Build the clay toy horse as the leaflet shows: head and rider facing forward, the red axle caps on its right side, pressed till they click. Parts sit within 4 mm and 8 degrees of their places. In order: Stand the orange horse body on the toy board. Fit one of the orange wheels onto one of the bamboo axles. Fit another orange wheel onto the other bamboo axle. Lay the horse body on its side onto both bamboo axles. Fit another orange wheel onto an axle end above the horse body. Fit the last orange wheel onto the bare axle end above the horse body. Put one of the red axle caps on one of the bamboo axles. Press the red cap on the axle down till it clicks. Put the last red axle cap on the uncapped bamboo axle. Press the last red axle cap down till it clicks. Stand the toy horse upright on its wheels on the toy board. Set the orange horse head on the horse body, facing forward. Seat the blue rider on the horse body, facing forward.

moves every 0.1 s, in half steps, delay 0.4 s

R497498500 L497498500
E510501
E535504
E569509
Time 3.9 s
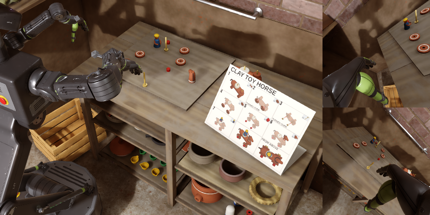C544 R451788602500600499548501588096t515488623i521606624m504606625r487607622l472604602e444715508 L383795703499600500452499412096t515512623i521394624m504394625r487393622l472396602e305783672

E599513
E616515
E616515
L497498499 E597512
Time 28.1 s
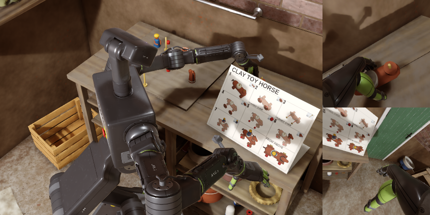C544 R563788459499600500596501529096t515488623i521606624m504606625r487607622l472604602e492715397 L599821630504596472439480424084t515503624i521404626m504404626r488403621l473403606e505775619

Li500504500m500505500r500505500
Lt500496500i500504500m500505500r500505500l500504501
Lt500496500i500504500m500505500l500503501
Lt500498500i501500500m500500499r500503500
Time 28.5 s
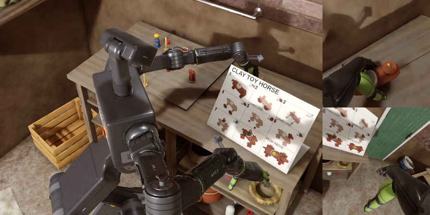C544 R563788459499600500596501529096t515488623i521606624m504606625r487607622l472604602e492715397 L599822629504596472439480424082t515502624i521405626m504405626r488404621l473404606e505775619

Lt500492500i500503500m500502499
Lt500496500i500502500m500501500
Lt500490500i500506500m500504500
Lt500503500i501500500m500500501
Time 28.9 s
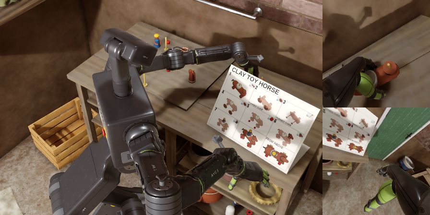C544 R563788459499600500596501529096t515488623i521606624m504606625r487607622l472604602e492715397 L599822629504596472439480424070t515496624i521411626m504411626r488411621l473410609e505775619

Li500499500
Lm500499500
hold
hold
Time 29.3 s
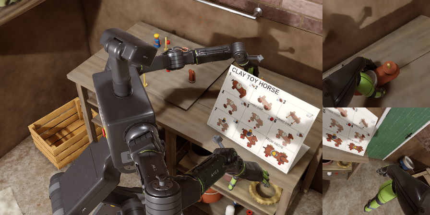C544 R563788459499600500596501529096t515488623i521606624m504606625r487607622l472604602e492715397 L599822629504596472439480424061t515490625i521414626m504413625r488412621l472410609e505775619

Lt500495500i500505500m500506500r500506500l500506500
Lt500488500i500511500m500512500r500512500l500513500
Li500511500m500512500r500512500l500513500
Lt500489500i500512500m500512500r500512500l500512500
Lt500495500i500505500m500507500r500510500l500501500
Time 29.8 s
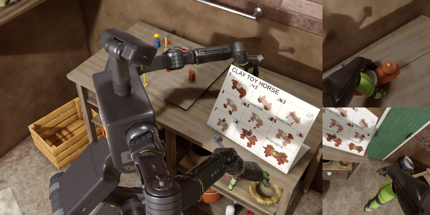C544 R563788459499600500596501529096t515488623i521606624m504606625r487607622l472604602e492715397 L599822629504596472439480424066t515493625i521413626m504413625r488412621l472410609e505775619

Lt501487498i500507499m500502499r500501500l500501500
Lt502471493i500512497m500504498r500503499l500501500
Lt503459487i500519495m500508497r500505499l500503500
Lt503462487r500505499
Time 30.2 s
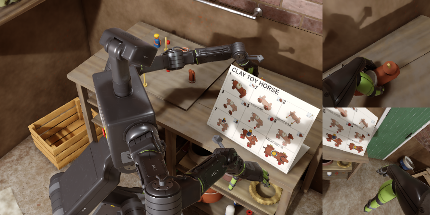C544 R563788459499600500596501529096t515488623i521606624m504606625r487607622l472604602e492715397 L599822629504596472439480424045t515484625i521423626m504424626r488424622l472423609e505775619

Lt503461486i499524494m501513496
Lr501505499
Ll501503500
hold
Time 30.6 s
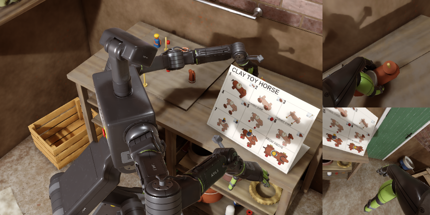C544 R563788459499600500596501529096t515488623i521606624m504606625r487607622l472604602e492715397 L599822629504596472439480424042t516482624i521424625m504425625r487426622l472424609e505775619

hold
hold
L497494500
Lt501461487m500513497
hold
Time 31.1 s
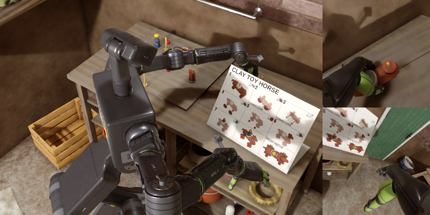C544 R563788459499600500596501529096t515488623i521606624m504606625r487607622l472604602e492715397 L599822629504596472438480424041t516481624i520424625m504425625r488426622l473424609e505775619

L499494501
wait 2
L497482500
L497468500
L499446501t500461486r500505499
L496424501
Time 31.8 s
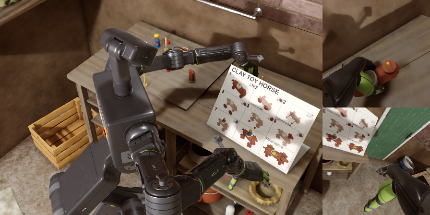C544 R563788459499600500596501529096t515488623i521606624m504606625r487607622l472604602e492715397 L599822629504596472439480424041t517481624i520424625m503426626r488426622l472425609e505775619

L496410501
L497408500
L497412500
L497416500t499462487m501513496
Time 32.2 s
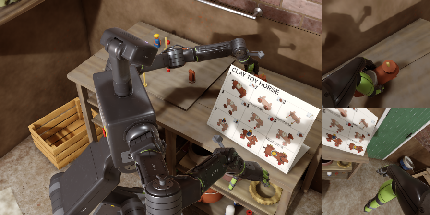C544 R563788459499600499596501529096t515488623i521606624m504606625r487607622l472604602e492715397 L599815629504596472439480424041t516481624i520424626m503426626r487426622l472425609e505773620

L497436500
L497458500
L497476500
hold
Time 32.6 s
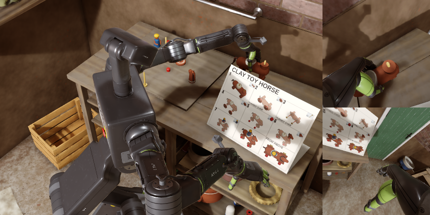C544 R563788459499600500596501529096t515488623i521606624m504606625r487607622l472604602e492715397 L599796629504596472439480423041t516481624i520424626m503426626r487426622l472425609e507765621

hold
hold
hold
hold
